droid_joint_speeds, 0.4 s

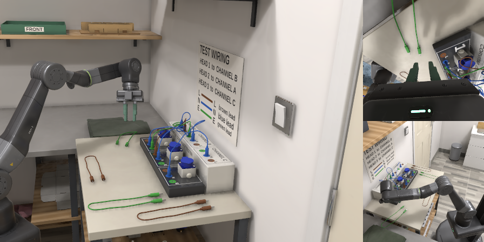R joints 0 44 41 -15 109 143, 631 -115 116, -26 -25 -93, 57 -82 6, 27. Torso joints 258. Base. Camera -481 -1269 636, 75 59 -31, 63 -78 4

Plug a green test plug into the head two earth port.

[-0.02, 0.14, 0.09, -0.07, 0.07, -0.01, 0.76, 0.000, 0.000, 0.000, 0.000]
